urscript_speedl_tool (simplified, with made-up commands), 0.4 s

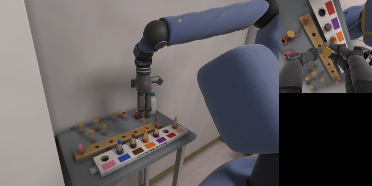R 21 330 598, 1 100 -2, 12 -2 -99, 15, tips 0 -20 175, 15 19 177, -15 18 177. Base. Camera 469, 1 37 93, 100 -2 0

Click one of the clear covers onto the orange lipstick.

speedl(in_tool([0.022, 0.079, -0.002, -0.02, -0.01, 0.00]), a=5)
rq_move(254)
set_thumb([0.000, 0.000, 0.000])
set_index([0.000, 0.000, 0.000])
set_middle([0.000, 0.000, 0.000])
set_base([0.000, 0.000, 0.000])
